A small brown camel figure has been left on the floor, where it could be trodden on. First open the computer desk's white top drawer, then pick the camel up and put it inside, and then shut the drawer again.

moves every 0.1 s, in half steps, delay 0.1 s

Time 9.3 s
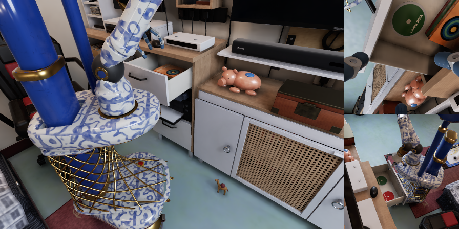C537 R476570478534594505565473571092t500446647i547527646m453527646e493499401

R595542457496496502500e541546467
R591546455496496500500e537546469
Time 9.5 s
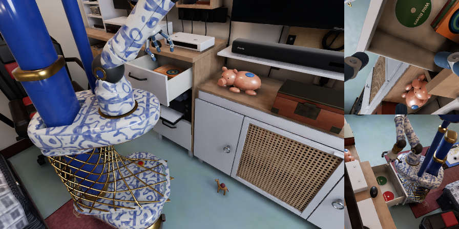C537 R487574474532595504564475572092t500446647i547527646m453527646e498505393

R589550455498496500500e533548473
R589552455498494500500e529546475
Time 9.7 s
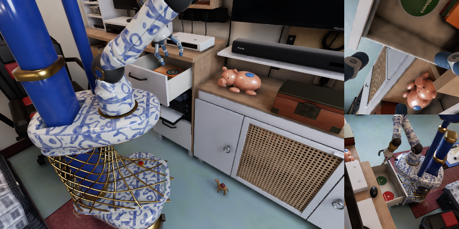C537 R497578470531595504563476574092t500446647i547527646m453527646e501510386

R585558455496494500500e527546481
R579564455496496500500e530548487
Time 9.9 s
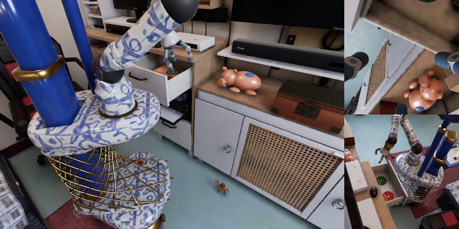C537 R505582467531595504562476575092t500446647i547527646m453527646e503515379

R575570455498496500500
R571576456498494500500
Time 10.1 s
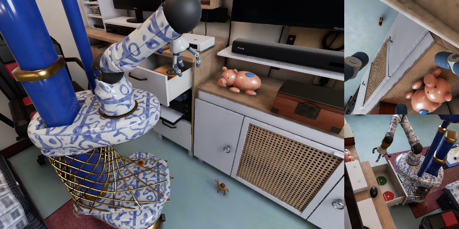C537 R516590461531595503560478577092t500446647i547527646m453527646e505520374

R565582458498494500500e528550501
R561586458498496502500e530556505
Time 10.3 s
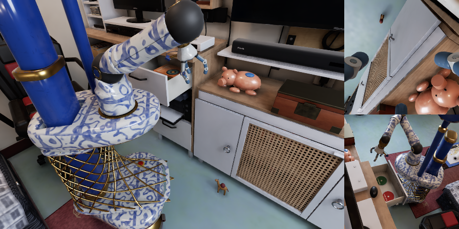C537 R525597456530595503558479578092t500446647i547527646m453527646e505525369

R555592460496494502500e532558507
R549596460496494500500e532560511
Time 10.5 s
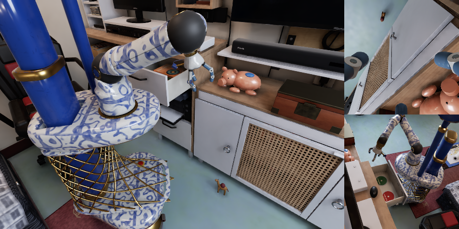C537 R532606452530595503557480579092t500446647i547527646m453527646e506530366

R545598462498496500500e530560513
R539600463498494500500e528562513
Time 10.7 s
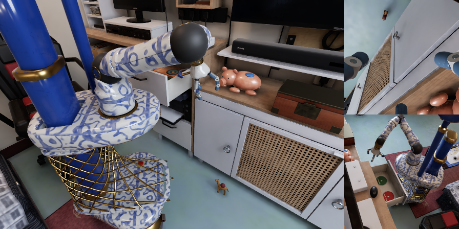C537 R538616448529596503555481581092t500446647i547527646m453527646e508536364

R535602465498494500500e529566517
R531606465498496500500e527566517
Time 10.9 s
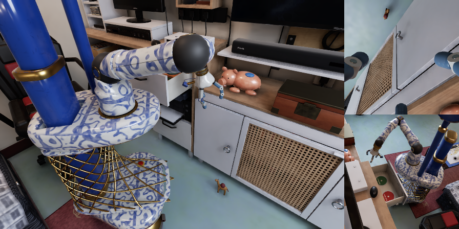C537 R543626444529596503554482582092t500446647i547527646m453527646e509542362

R527608467498494502500e525566519
R523608467498494502500e523568521
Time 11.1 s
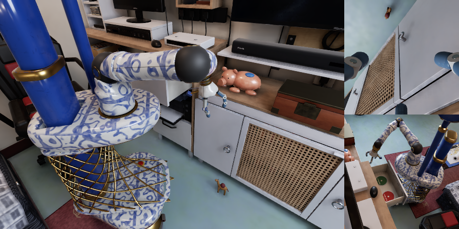C537 R546634442529596503553482583092t500446647i547527646m453527646e510549361

R519610469498494500500e523568527
R515610471498494500500e521570527
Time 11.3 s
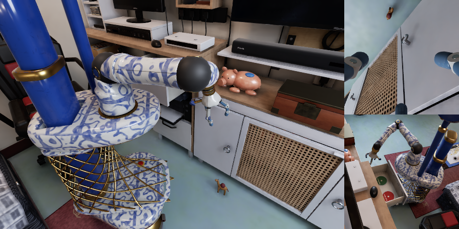C537 R549645438528596503551483584092t500446647i547527646m453527646e510555360

R513612472498496500500
R513612472498496500500e515572530
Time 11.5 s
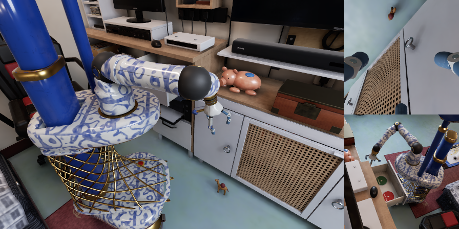C537 R552657435528596502549484585092t500446647i547527646m453527646e511562360

R513612472498494502500e513574534
R513610472498494502500e511572536
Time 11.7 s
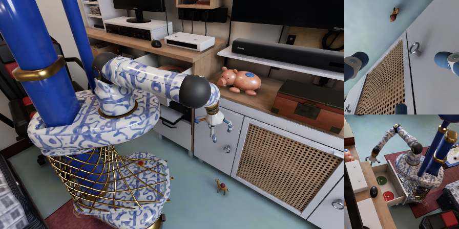C537 R554668432527596502548484586092t500446647i547527646m453527646e511569361

R511602474498494500500e509564536
R507588478498496500500e509556538
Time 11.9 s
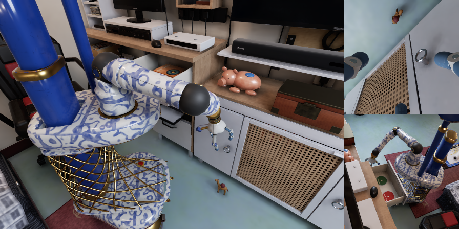C537 R557680428526596502547485587092t500446647i547527646m453527646e511576362

R501566484498496500500e507546534
R500546490e507532530
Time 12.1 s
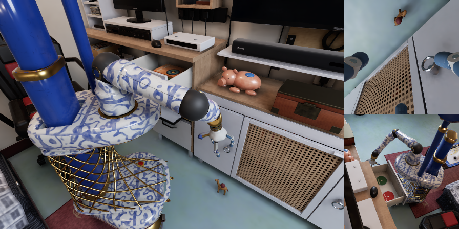C537 R559692425526596502545486588092t500446647i547527646m453527646e511581364

R498524496e509520528
Re509512524
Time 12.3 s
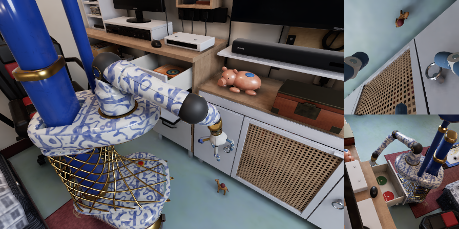C537 R560696424526596502544486589092t500446647i547527646m453527646e511584365

hold
R496502498
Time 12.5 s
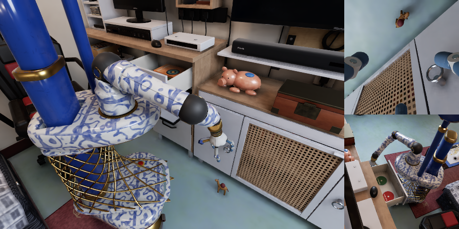C537 R559697424526596502544486589092t500446647i547527646m453527646e511585365

hold
R498502498
R498502500
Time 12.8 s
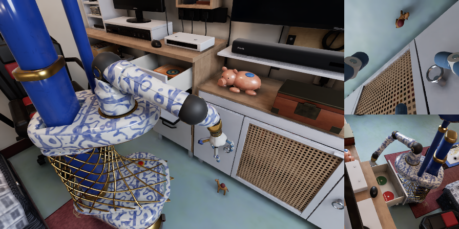C537 R559698424526596502544487589092t500446647i547527646m453527646e511585365

hold
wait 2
R500504498
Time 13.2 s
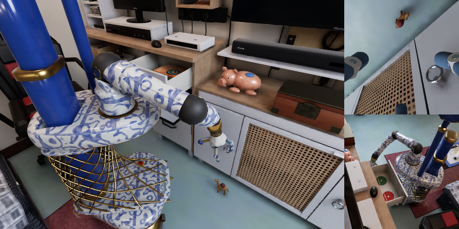C537 R559698424526596502544487589092t500446647i547527646m453527646e511585365

R500512498e511514522
R498520498e511526522
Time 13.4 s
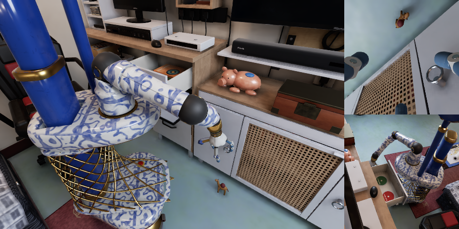C537 R559698424526596502544487589092t500446647i547527646m453527646e511585365

R498528500e511534520
R498538500e511542522
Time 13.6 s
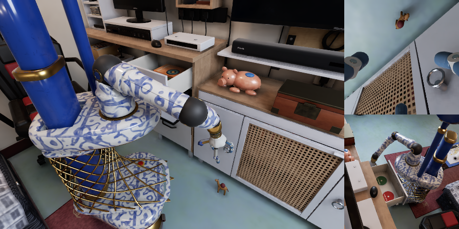C537 R559701424526596501544487589092t500446647i547527646m453527646e511587365

R498546498e509550522
R500554498e509554524
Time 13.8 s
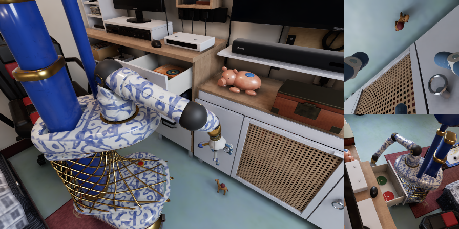C537 R559706424526596501544487589092t500446647i547527646m453527646e511591365

R500552498e509554524
R498544498e509548520
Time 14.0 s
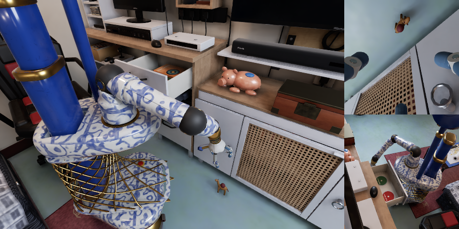C537 R559710424526596502544487589092t500446647i547527646m453527646e511597366

R498540498500500500500e509544518
R498544500e509548520
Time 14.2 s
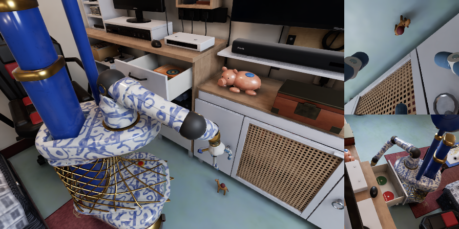C537 R559716424526596501544487589092t500446647i547527646m453527646e511602366

R500546500e509550520
R500544498e509548518
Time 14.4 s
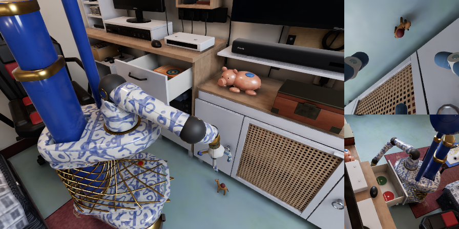C537 R559721424526597501544487589092t500446647i547527646m453527646e511607366

R498544498e507548518
R498538498e507542518
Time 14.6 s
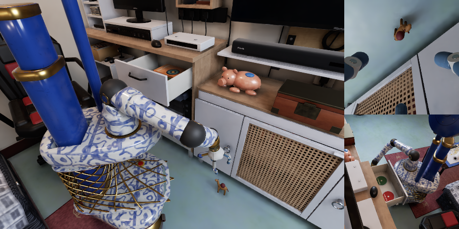C537 R559726424526597501544487589092t500446647i547527646m453527646e511612366

R498536500e509538518
R498540500e509542518
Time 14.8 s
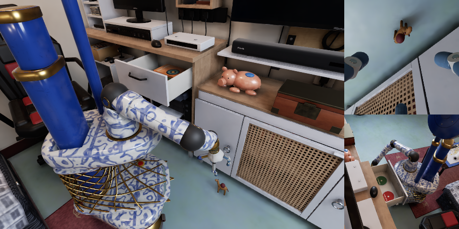C537 R559730424526597501544487589092t500446647i547527646m453527646e511616366

R498540498e507544516
R500536498e507540516
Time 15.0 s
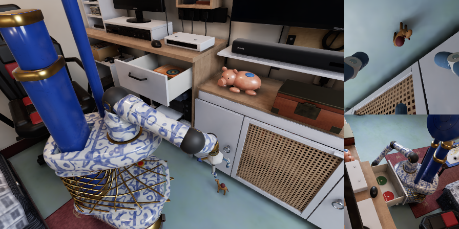C537 R559733424526597501544487589092t500446647i547527646m453527646e511620366

R500534500e507538516
R498536500e507540516
